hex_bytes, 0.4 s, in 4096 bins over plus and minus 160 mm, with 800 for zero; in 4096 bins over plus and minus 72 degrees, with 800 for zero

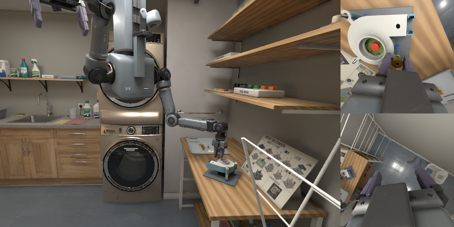R -280 -130 488, 30 90 -31, -72 0 -69, 94. L 348 515 1135, -1 100 -1, -67 0 75, 35. Base. Camera 1515, 1 19 98, 100 -3 0

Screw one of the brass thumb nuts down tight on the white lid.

80080080080080080000080380280180A80727BA20800800800
